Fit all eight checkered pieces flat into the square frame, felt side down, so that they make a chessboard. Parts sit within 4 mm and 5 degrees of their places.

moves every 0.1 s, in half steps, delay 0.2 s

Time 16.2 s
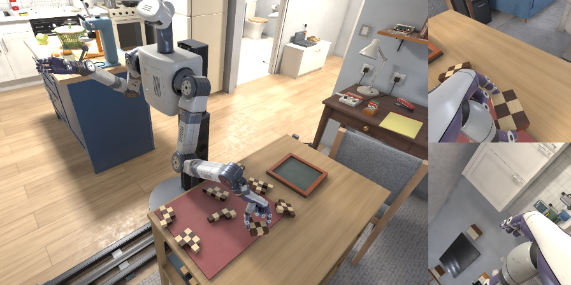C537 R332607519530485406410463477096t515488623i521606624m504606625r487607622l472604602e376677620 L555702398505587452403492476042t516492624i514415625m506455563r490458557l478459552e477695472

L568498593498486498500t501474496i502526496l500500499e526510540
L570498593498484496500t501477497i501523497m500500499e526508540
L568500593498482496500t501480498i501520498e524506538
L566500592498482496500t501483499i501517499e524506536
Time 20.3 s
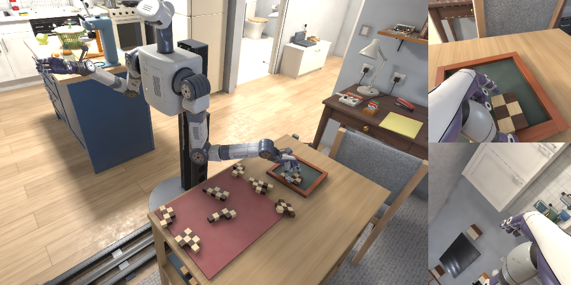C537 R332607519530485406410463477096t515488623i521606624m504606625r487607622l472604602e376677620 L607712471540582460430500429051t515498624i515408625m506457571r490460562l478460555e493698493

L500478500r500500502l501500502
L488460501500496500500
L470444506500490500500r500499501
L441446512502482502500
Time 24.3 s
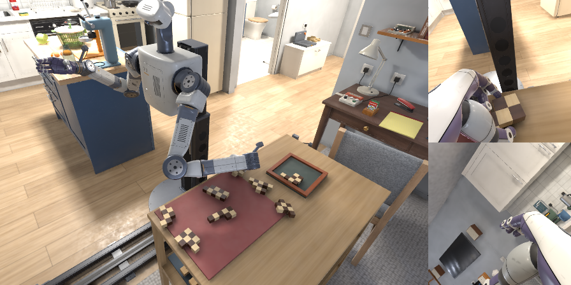C537 R332607519530485406410463477096t515488623i521606624m504606625r487607622l472604602e377677620 L541716487525590536579502439037t515489624i515418626m506457574r490460566l479460560e469672434

Lt500489500i500511500
Lt501489499i501511499m500500499r500500499l500500499
Lt500497500i500503500
Lt500501500i500502500
Lt501483497i502519496m500500499r500500499l501500499
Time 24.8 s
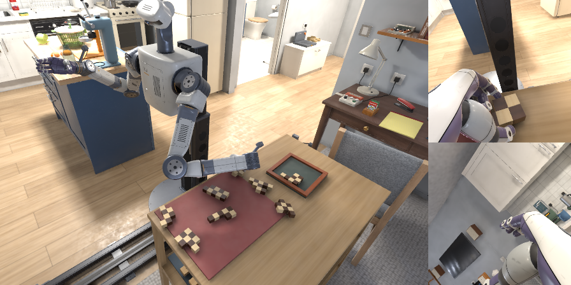C537 R332607519530485406410463477096t515488623i521606624m504606625r487607622l472604602e377677620 L541716487525590536579502439027t515483624i515425625m506457574r490460566l478461560e469672434

Lt503465490i504536488m500500497r500500497l501500497
Lt504455483i506542481m500500497
Lt504459485i507539484m500500497r500500497l501500497
L500490500t503461487i506537486m500500497r500500497
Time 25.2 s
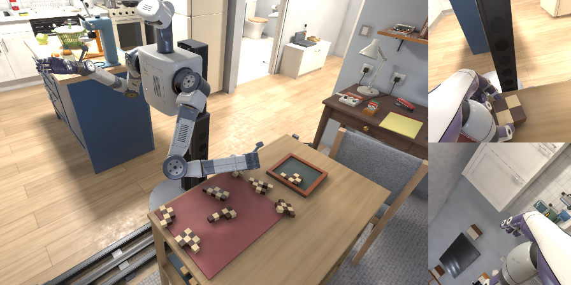C537 R332607519530485406410463477096t515488623i521606624m504606625r487607622l472604602e377677620 L541716487525590536579502439024t515482624i514428625m506456572r490460564l479461557e469672434

L500474500t502468490i504532489m500500497l500500498
L502458500500504500500t502474493i501526492m500500497r500500497l500500498
L508454501500514500500t504481496i501519495m500500497l500500498
L518458501502524498500t503486497i503514497m500500497r500499497l500499498
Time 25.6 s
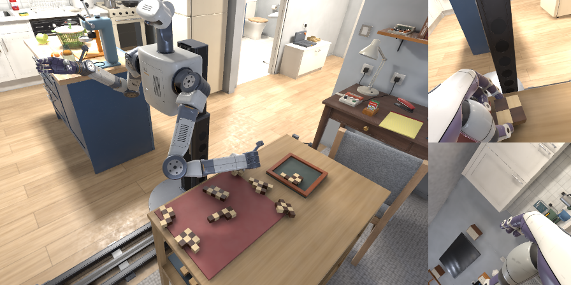C537 R332607519530485406410463477096t515488623i521606624m504606625r487607622l472604602e377677620 L541713487525590536579502439024t514481624i514428625m507456568r490460560l479461555e469671433

L530470500502534498500t502489498i502511498m500500497l500499498
L542480501502540496500t500492499i501508499m500499498
L546488501502540496500t500488498i501512498r499499499l500499499
L550492499502542496500t501480496i502519496r499498499e494528532
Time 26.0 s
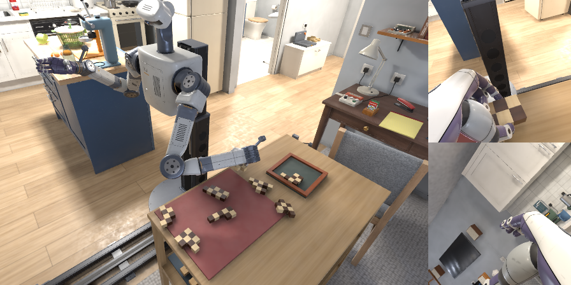C537 R332607519530485406410463477096t515488623i521606624m504606625r487607622l472604602e377677620 L545705487532590531567502426025t515482624i515427625m507456564r491459557l479460552e466672435

L550492499500542496500t502475494i503524493
L552492501500542496500l500499500
L554494501500540496500t502476495i503522494
L556496502500542496500t501477496i503521495m500499499
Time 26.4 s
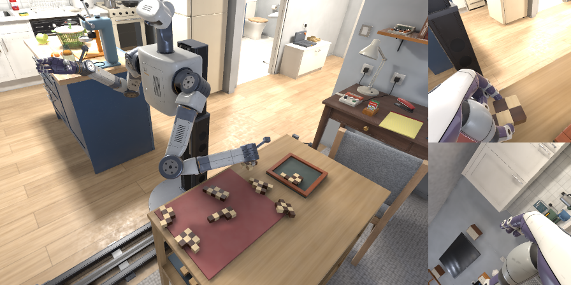C537 R332607519530485406410463477096t515488623i521606624m504606625r487607622l472604602e376677620 L556703486542588521542502409025t515482624i515428625m507455563r490458556l478459551e466677441

L558496502500542496500t501479496i503520495
L560496502500542496500t501481496i503518496r500499499
L562496500500542496500t501484497i502516497
L566498500498540496500t501486497i502514497
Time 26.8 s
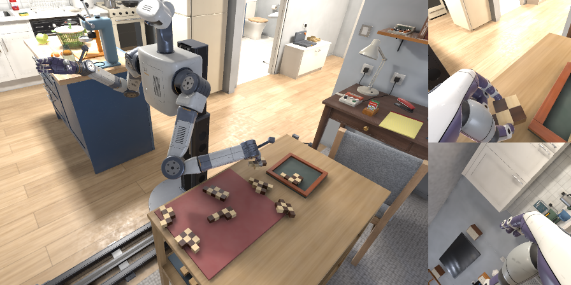C537 R332607519530485406410463477096t515488623i521606624m504606625r487607622l472604602e376677620 L568702486548587508515501401026t515482624i515428625m506455563r490457556l478458551e469682447

L570498500498540496500t501487498i501513497e539532545
L574498501498542496500t501488498e547534549
L576498501498542496500t501484497i502515497e553532551
L582500501498542496500t501482497i502517497e563528552
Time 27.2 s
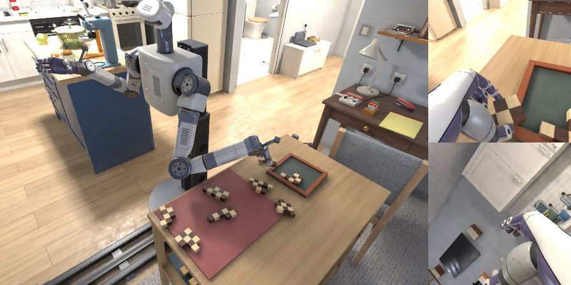C537 R332607519530485406410463477096t515488623i521606624m504606625r487607622l472604602e376677620 L580702486550586495490501401026t515482624i515427625m506454562r490457556l478458551e474687452

L590502500498540498500t501481496i502518496e573526557
L600502500498540498500
L608504501496540498500t501484497i502516496
L614506499496538498500t501486498i502514497
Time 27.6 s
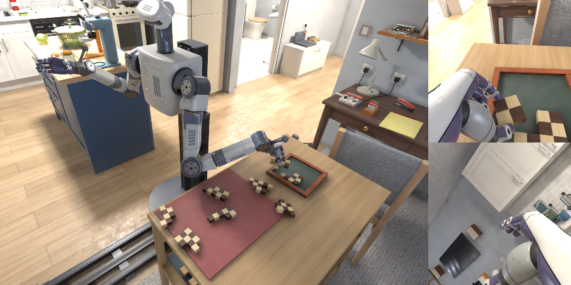C537 R331607519530485406410463477096t515488623i521606624m504606625r487607622l472604602e376677620 L599702485548585479458501409026t514482624i514427626m506454562r490457556l478458551e491694466

L618508498496534498500t501488498i502512497e599500580
L612512497498528498500i502512498e596494602
L600518500498522498500t501487498e585488608
L576522501498514500500t501482497i502517497e562482588
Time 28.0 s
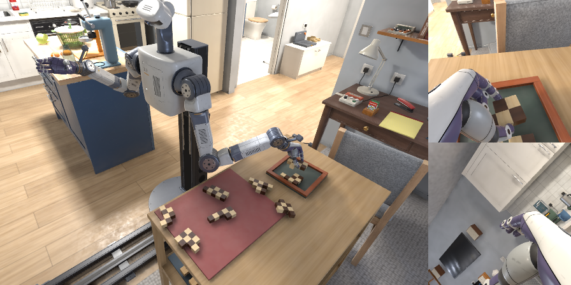C537 R332607518530485406410463477096t515488623i521606624m504606625r487607622l472604602e376677620 L622703485542584466436500423026t514482624i515427625m506454562r490457556l478458551e511694482

L552526499498508500500i503518496e542484561
L530524498498504500500i502517496
Lt502485498i502515497
Lt502487498i501513497
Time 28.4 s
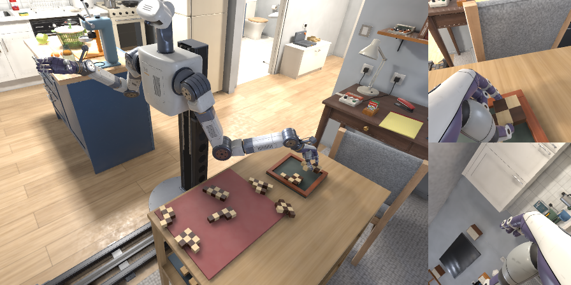C537 R332606519530485406410463477096t515488623i521606624m504606625r487607622l472604602e376677620 L636708485538584461429500429026t514482624i515427626m506454562r490457556l478458551e521691495

Lt501488498i501512498
Lt501489498i501511498
L500502502i501510498
L502506502502498502500t501490498e506498504
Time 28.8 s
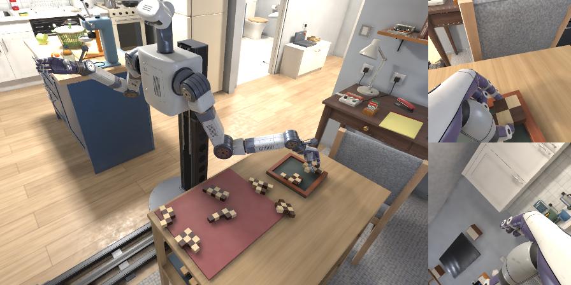C537 R332607519530485406410463477096t515488623i521606624m504606625r487607622l472604602e376677620 L637709484538584461429499430026t515482625i515427626m506454562r490457556l478458551e521691495

L504510502506494504500t501488498i501512498e509496509
L504510500t501485498i502514497e509496513
L502510500t501481497i502517496e505496516
L500508502t501482497
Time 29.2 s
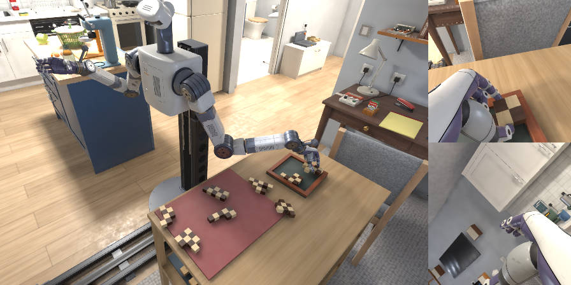C537 R332607519530485406410463477096t515488623i521606624m504606625r487607622l472604602e376677620 L638710485538585463431500428026t515482624i515427626m506454562r490457556l478458551e522690497

L500508502t501483497
L502508500t501485498i502515497
L504508498t501487498i502513497
Lt501488498i502512498
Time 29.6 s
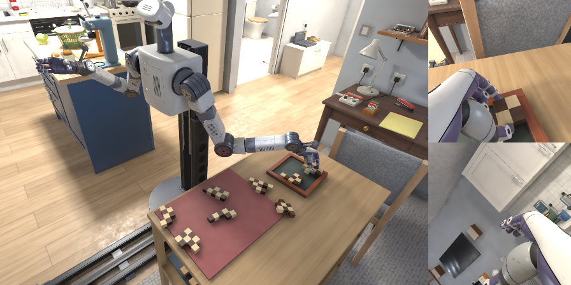C537 R332607519530485406410463477096t515488623i521606624m504606625r487607622l472604602e376677620 L638712485538585464431500428026t514482624i514427625m506454562r490457556l478458551e522690498

Li502511498
hold
Lt501487498i501513498
Lt501485497i501515497
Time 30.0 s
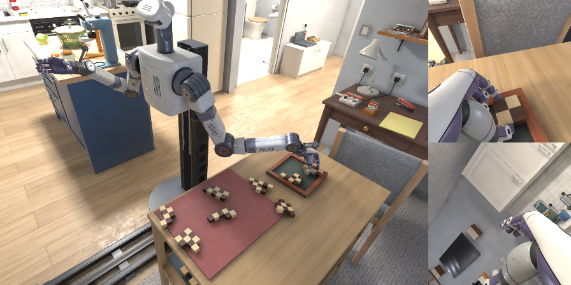C537 R332607519530485406410463477096t515488623i521606624m504606625r487607622l472604602e376677620 L638713485538585464431500428026t514482625i515427626m506454562r490457556l478458551e522690498

Lt501492499i501507499
Lt500501500i501500500
Lt500502500i500498500
Lt500504500i500496500
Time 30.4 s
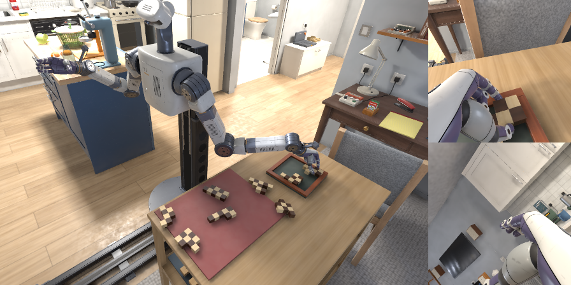C537 R332607519530485406410463477096t515488623i521606624m504606625r487607622l472604602e376677620 L638713485538585464431500428027t514482624i515427626m506454562r490457556l478458551e522690498

Lt500509500i500489500m500501503r500501502l500501501
Lt500518500i500478499m500502507r500504504l501503503
Lt501514500i500484500m500502507r500501505l500501503
Lm500501507r500501503l501501505
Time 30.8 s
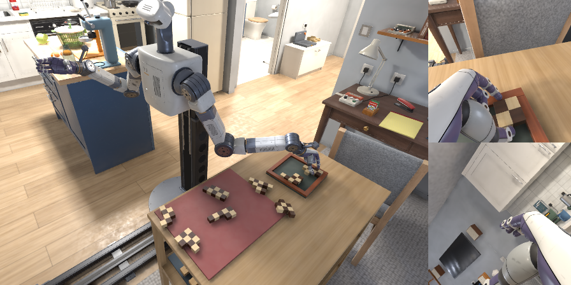C537 R332607519530485406410463477096t515488623i521606624m504606625r487607622l472604602e376677620 L638713485538585464431500428038t514490625i515418626m506455564r490458557l478459552e522690498

Lt501501500m500500505r500500502l501501504
Li500501500r500500502l501501504
Lr500500502l500500502
Lm500500501r500500502l500500502
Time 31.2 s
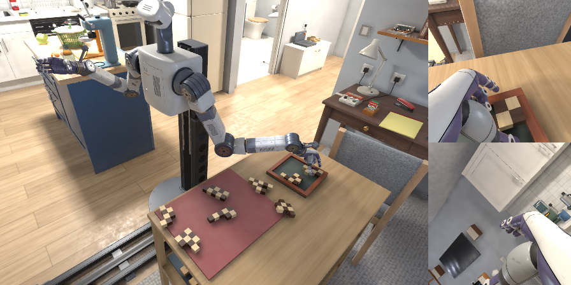C537 R332607519530485406410463477096t515488623i521606624m504606625r487607622l472604602e376677620 L638713485538585464431500428055t515501625i515405626m506457573r490459562l479461558e522690498

L500492500r500500502
L500478500r500500502
L490462495r500500502
L473450484
L448452467
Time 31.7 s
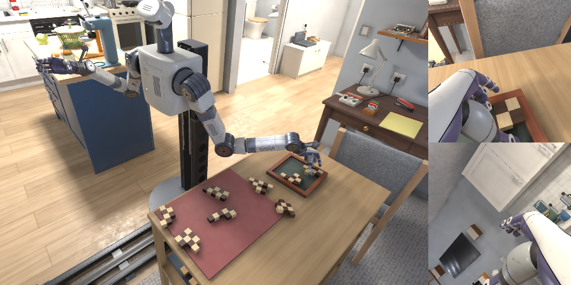C537 R332607519530485406410463477096t515488623i521606624m504606625r487607622l472604602e376677620 L638711485538585464431500428054t515501625i515406626m506457574r490459565l479461560e523690498

L425460449502500502500
L412474440
L404480436
L402486438e436520474
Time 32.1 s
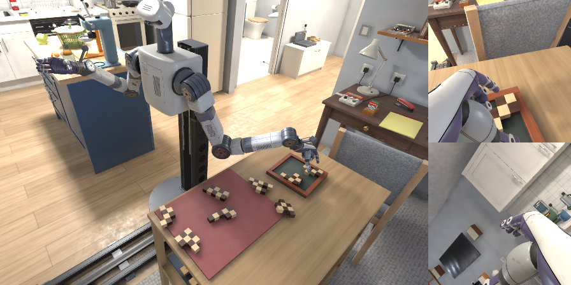C537 R332607519530485406410463477096t515488623i521606624m504606625r487607622l472604602e376677620 L629702479538585464431500428054t515500625i515406626m506457574r490459566l479461560e518692495

L404488436502500502500e435516476
L402492436502500504500e436512474
L402494436502502504500
L402496436
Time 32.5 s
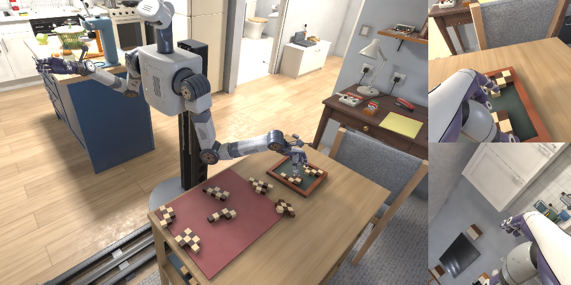C537 R332607519530485406410463477096t515488623i521606624m504606625r487607622l472604602e376677620 L610698466537586465431500427054t515500625i515406626m506457574r490459566l479461560e504696489

L404496436502500502500
L402496434502500504500e434500472
L404498436504500504500e437498476
L404496436e435494478
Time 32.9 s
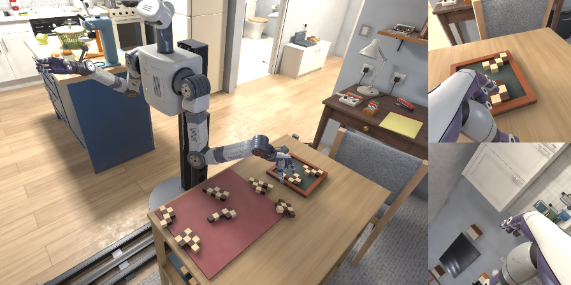C537 R332607519530485406410463477096t515488623i521606624m504606625r487607622l472604602e376677620 L588697452536587466431500427054t515500625i515406626m506457574r490459566l479461560e487697482

L402498436504500504500e433490476
L402498436e433486476
L404500436504500504500e453490489
L404500436e483500509
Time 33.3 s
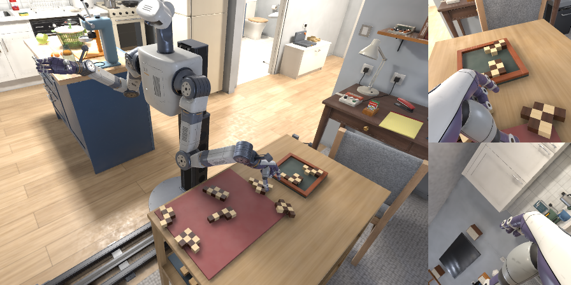C537 R332607519530485406410463477096t515488623i521606624m504606625r487607622l472604602e376677620 L568696439534589468431500427054t515500625i515406626m506457574r490459566l479461560e474696477

L404500436504502504500e513506519
L404502438504502504500e529508514
L404504436504500506500e518502495
L404506436504500506500e490494475
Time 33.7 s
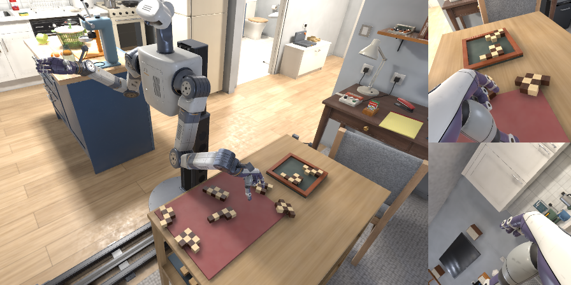C537 R332607519530485406410463477096t515488623i521606624m504606625r487607622l472604602e376677620 L548696426532590470431500427054t515500625i515406626m506457574r490459566l479461560e473696479

L402504436504500506500e464484462
L402504436506500506500e453480457
L402504436e453478457
L404506436504500504500e455476457
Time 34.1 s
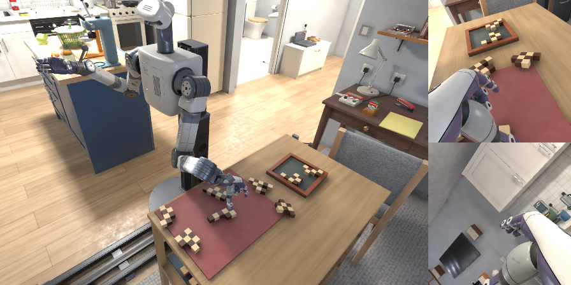C537 R332607519530485406410463477096t515488623i521606624m504606625r487607622l472604602e376677620 L529697413529592472432500427054t515500625i515406626m506457574r490459566l479461560e468694473

L404508436506502506500e447470458
L406508438506500506500e439462456
L404510438506500506500e439458458
L406514438504500506500e444458460
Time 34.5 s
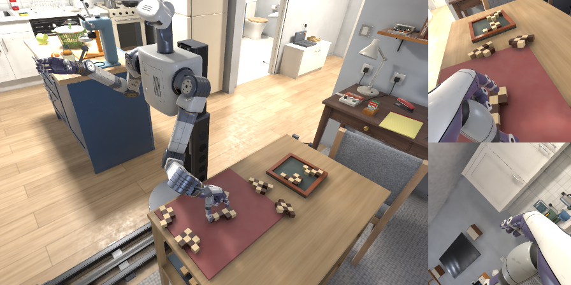C537 R332607519530485406410463477096t515488623i521606624m504606625r487607622l472604602e376677620 L509698400526594476431500427054t515500625i515406626m506457574r490459566l479461560e457688464

L412518440504502506500e454458461
L425522451504502506500e468466468
L446526464504500504500e485480477
L467522480
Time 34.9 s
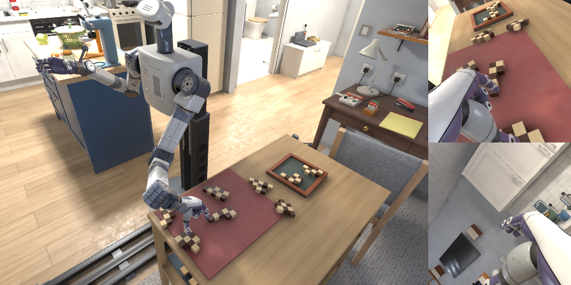C537 R332607519530485406410463477096t515488623i521606624m504606625r487607622l472604602e376677620 L491701387523595479432500427054t515500625i515406626m506457574r490459566l479461560e448680456

L489512491
hold
hold
hold
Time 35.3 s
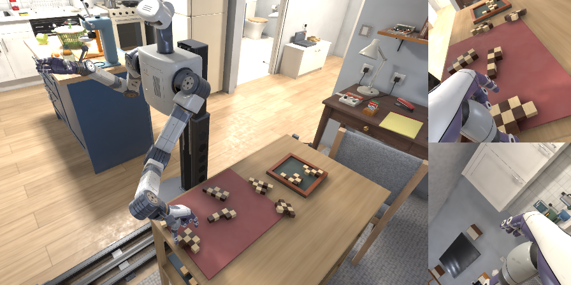C537 R332607519530485406410463477096t515488623i521606624m504606625r487607622l472604602e376677620 L485704383522596480432500427054t515500625i515406626m506457574r490459566l479461560e447678454

hold
hold
L502524502500502500500e514512507
L502546502500506500500e527522514
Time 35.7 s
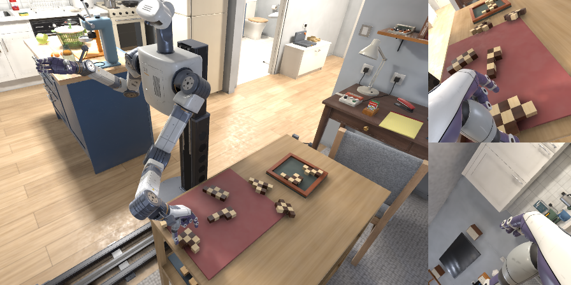C537 R332607519530485406410463477096t515488623i521606624m504606625r487607622l472604602e376677620 L485705383521596480432500427054t515500625i515406626m506457574r490459566l479461560e447678454

L504554502e533526516
L502542500500504502500e523518512
L502526502
L500508500500502500500
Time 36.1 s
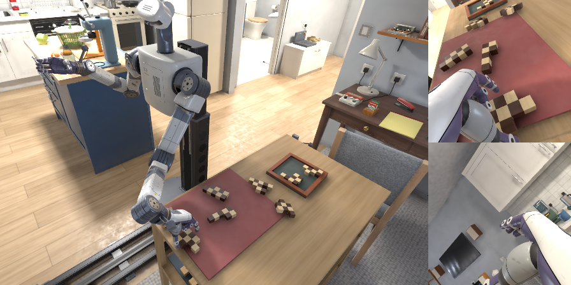C537 R332607519530485406410463477096t515488623i521606624m504606625r487607622l472604602e376677620 L486714384521596480430500429054t515500625i515406626m506457574r490459566l479461560e453682457

hold
L500500500
hold
Lt500490500i500510500
Lt500490501i500510501m500500499r500500499l500500499
Lt500499500i500501500m500499500r500501500l501500500
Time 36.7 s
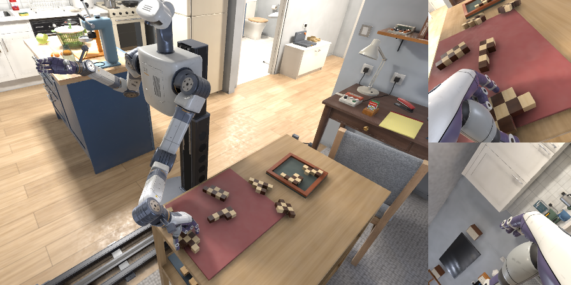C537 R332607519530485406410463477096t515488623i521606624m504606625r487607622l472604602e376677620 L486715384521596480429500430054t515500625i515406626m506457574r490459566l479461560e453683457

Lt500498500i500502500
Lt500479498i501522498m500500498r500500498l500500498
Lt502461493i503539492m500500497r500500497l500500497
Lt504454489i505545488m500500497r500500497
Lt504455489m500500497r500500497l501499497
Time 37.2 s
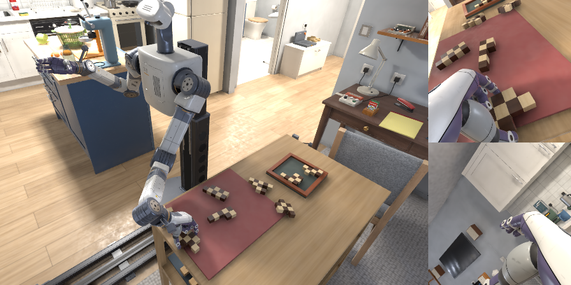C537 R332607519530485406410463477096t515488623i521606624m504606625r487607622l472604602e376677620 L486715384521596480429500430042t515492625i515415626m506456573r490460564l479461558e453683457

L500490500t504454487i502547485m500500497r500500497
L500474500t506455487m500500497r500500497l501499498
L508458506t510458489i493545486m500500497r500499497l500500498e490494499
L523448521t513465493i491538490m500500497l500500498e485496509
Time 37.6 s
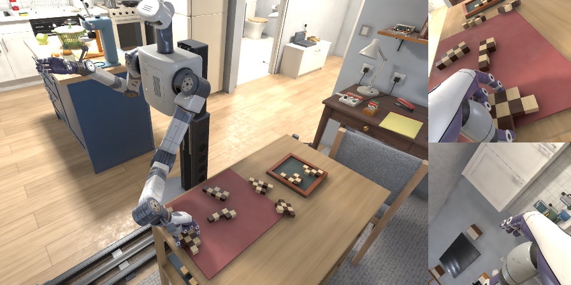C537 R332607519530485406410463477096t515488623i521606624m504606625r487607622l472604602e376677620 L486714384520596480429500430039t510489624i527415626m506456569r490460561l479460555e453683457

L545452541t513473496i498530495m500500497r500499497l500500498e492506524
L568468560t502481498i503519498m500500497l500499498e510522537
L583484573t496487499i503513499m500500497
L589490578t493491500i502509500m500499498r499499499l500499499
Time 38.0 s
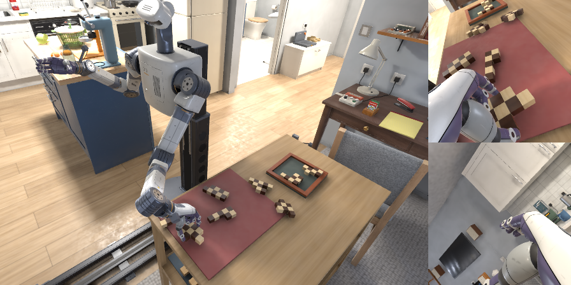C537 R331607519530485406410463477096t515488623i521606624m504606625r487607622l472604602e376677620 L492704389520596479429500430041t523492625i513416625m507456565r490459557l479460552e452684461

L589492576t495493500i502508500l500499499
L587494576t498487499i502513499m500499501r500498500l500499500e549532547
L587496578t501476498i503522498m500500502l500500501e555532550
L587496578t502464494i503534494m500500501e551528547
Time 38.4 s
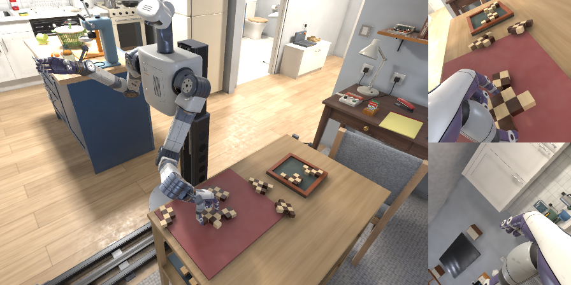C537 R332607519530485406410463477096t515488623i521606624m504606625r487607622l472604602e376677620 L509702405520596479429500430043t516493625i514415625m507455562r490458556l478458551e459691471

L589498578t502466494i503532494e545522547
L589498578m500500499l500500499e545518547
L587498578t501469495i504531495e545514547
L587498576t500472496i503528496r499500499e545512545
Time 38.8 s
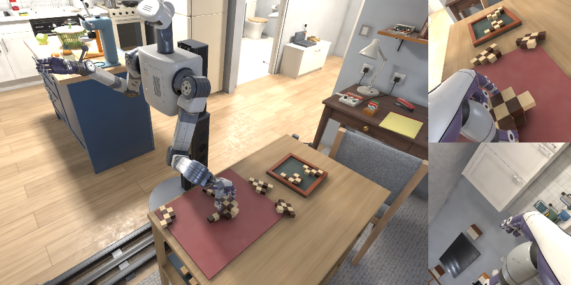C537 R332607519530485406410463477096t515488623i521606624m504606625r487607622l472604602e376677620 L527702421520596479429500430042t517492625i514415625m506455564r490457557l478458552e469696481

L587498578t500475497i502525497e545510545
L587500578t500477497i502523497e545508545
L587500578t500479498i502522498e543506545
L587500576e543502545
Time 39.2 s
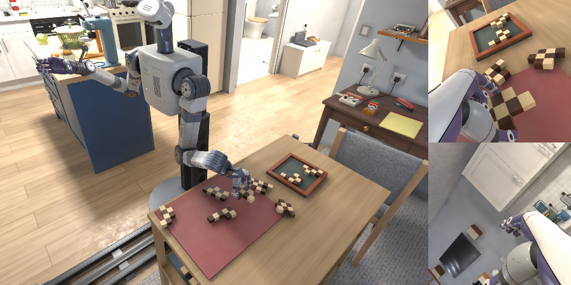C537 R332607519530485406410463477096t515488623i521606624m504606625r487607622l472604602e376677620 L545701437520596479429500430042t516492625i515415625m507455563r490457556l478458551e478698490

L587500578i502521498e539500541
L587502576t501477497i502523497e519500517
L587502576t501476497i502524497e501500486
L587502576i502525497e496500464
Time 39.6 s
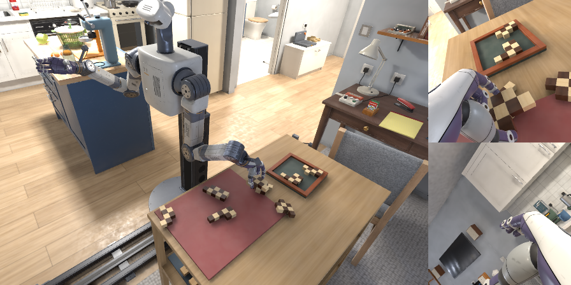C537 R332607519530485406410463477096t515488623i521606624m504606625r487607622l472604602e376677620 L560702451520596479429500430042t515492625i515415625m507455563r489457556l478458551e485698497

L585506578i502524497e503500454
L585508576e522500467
L580510571
L572510565
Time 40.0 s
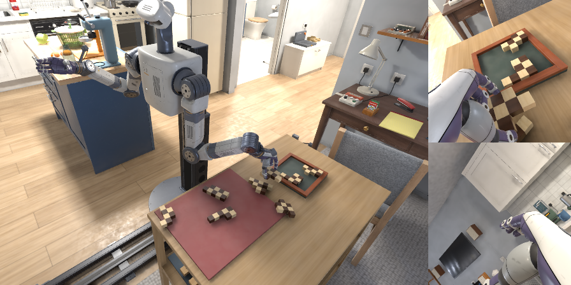C537 R332607519530485406410463477096t515488623i521606624m504606625r487607622l472604602e376677620 L580703469520596479429500430042t515492625i515415625m507455563r489457556l478458551e487698490

L557512552
L542516537
L525514522t500477497i502523497
L511508509
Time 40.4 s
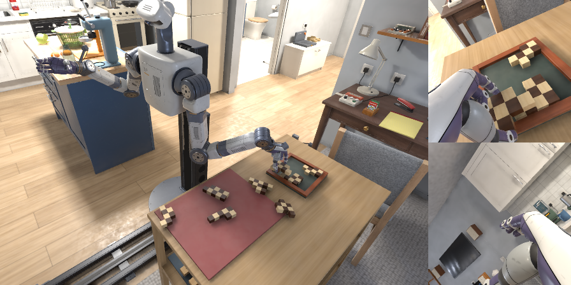C537 R332607519530485406410463477096t515488623i521606624m504606625r487607622l472604602e376677620 L593705481520596479429500430042t515492625i515415625m507455563r489457556l478458551e495698494

hold
Lt502478498
Lt502479498i502521498
L500500500500498500500t502480498i502520498
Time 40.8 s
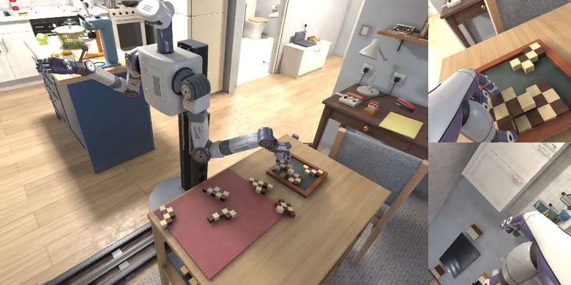C537 R332607519530485406410463477096t515488623i521606624m504606625r487607622l472604602e376677620 L596706483520596480429500430042t514492624i515415625m507455563r489457556l478458551e496698495

L500506500502498502500t501480498
L502512500506496504500i501520498
L502514500
L502510500
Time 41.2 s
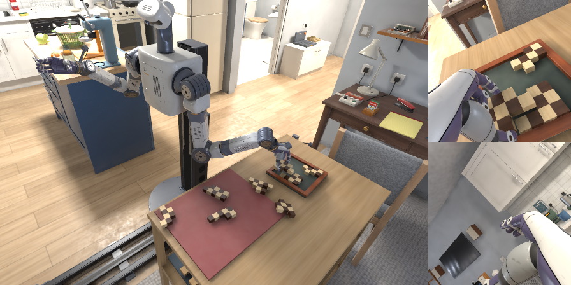C537 R332607519530485406410463477096t515488623i521606624m504606625r487607622l472604602e376677620 L596707483520596480430500429042t515492624i516415625m507455563r489457556l478458551e496698494

L500508500
L500506500
L500506498
L502506496
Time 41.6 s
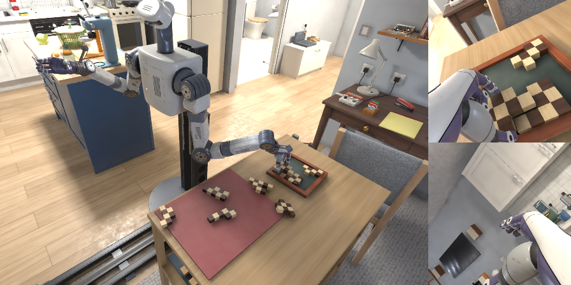C537 R332607519530485406410463477096t515488623i521606624m504606625r487607622l472604602e376677620 L596709483519597483430501428042t515492624i515415625m507455563r489457556l478458551e496698494

L502506496
L502506498
L500508500
L498508500
